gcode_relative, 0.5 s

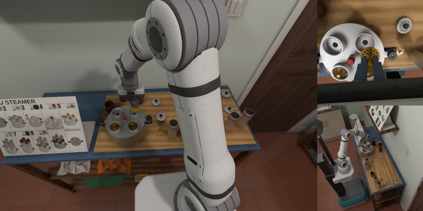R 481 213 196, 0 -1 -100, -4 -100 1, 10. Base. Camera 1 143 753, 64 -6 -77, -10 -100 0

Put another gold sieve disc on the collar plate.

G91 G1 X18.7 Y84.6 Z-18.9 A0.0 B0.0 C0.0 S0.4
